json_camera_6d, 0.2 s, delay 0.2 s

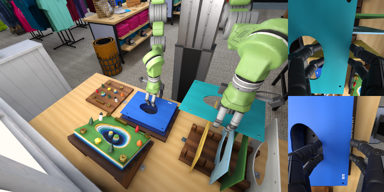R 62 24 743, 8 70 71, 50 -64 58, 55, tips 18 -36 146, 18 35 146, -18 36 146, -18 -36 146. L 270 75 435, 10 69 71, -53 64 -55, 54, tips 18 34 146, 18 -36 146, -18 -32 146, -18 34 146. Base. Camera 622, -10 -70 -71
{"right": {"position": [0.062, 0.024, 0.743], "rotation": [-0.863, -0.307, 0.402, 0.499, -0.643, 0.581], "gripper": 0.055, "thumb": [0.018, -0.036, 0.146], "index": [0.018, 0.035, 0.146], "middle": [-0.018, 0.036, 0.146], "ring": [-0.018, -0.036, 0.146]}, "left": {"position": [0.270, 0.075, 0.435], "rotation": [0.842, 0.326, -0.431, -0.531, 0.643, -0.552], "gripper": 0.054, "thumb": [0.018, 0.034, 0.146], "index": [0.018, -0.036, 0.146], "middle": [-0.018, -0.032, 0.146], "ring": [-0.018, 0.034, 0.146]}, "base": [0.000, 0.000, 0.000]}

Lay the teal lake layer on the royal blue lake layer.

{"right": {"position": [0.062, 0.025, 0.744], "rotation": [-0.867, -0.301, 0.397, 0.492, -0.646, 0.584], "gripper": 0.040, "thumb": [0.018, -0.013, 0.140], "index": [0.017, 0.004, 0.137], "middle": [-0.019, 0.004, 0.137], "ring": [-0.019, -0.004, 0.137]}, "left": {"position": [0.270, 0.075, 0.435], "rotation": [0.842, 0.326, -0.431, -0.531, 0.644, -0.550], "gripper": 0.040, "thumb": [0.018, 0.011, 0.140], "index": [0.018, 0.000, 0.134], "middle": [-0.018, 0.000, 0.135], "ring": [-0.018, 0.002, 0.136]}, "base": [0.000, 0.000, 0.000]}
